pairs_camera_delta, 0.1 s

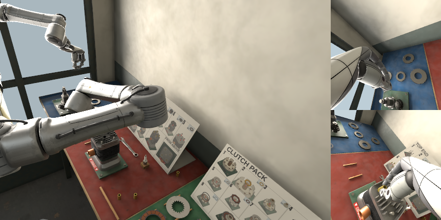R -322 84 1045, -11 81 58, 35 -51 78, 2, tips 16 38 134, 17 63 135, 7 47 70, -11 46 62. L -480 -236 1260, -11 81 58, -40 49 -77, 0, tips 19 -45 122, 19 -58 123, 7 -47 74, -11 -45 65. Base. Camera 1757, 11 -81 -58

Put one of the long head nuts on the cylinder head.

R: position x=-1 y=+1 z=+1 grip=-1 thumb thumb_x=+0 thumb_y=+5 thumb_z=-1 index index_x=+0 index_y=-5 index_z=-1 middle middle_x=+0 middle_y=+0 middle_z=+0 ring ring_x=+0 ring_y=+0 ring_z=+0 | L: position x=+0 y=+0 z=+0 thumb thumb_x=+0 thumb_y=-2 thumb_z=-1 index index_x=+1 index_y=+2 index_z=-1 middle middle_x=+0 middle_y=+0 middle_z=+0 ring ring_x=+0 ring_y=+0 ring_z=+1 | base forward=+0 left=+0 turn_left=+0.0
